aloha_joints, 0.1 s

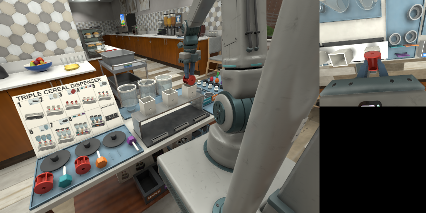R joints 22 13 3 113 -1 55 -23, 461 -141 245, -1 0 -100, 8 -100 0, 27. Torso joints 527. Base. Camera -144 337 502, 78 -37 -50, -46 -88 -7
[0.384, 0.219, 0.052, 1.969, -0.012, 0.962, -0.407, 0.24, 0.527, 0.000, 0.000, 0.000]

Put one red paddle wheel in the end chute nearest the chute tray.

[0.380, 0.234, 0.051, 1.999, -0.020, 0.914, -0.403, 0.18, 0.527, 0.000, 0.000, 0.000]
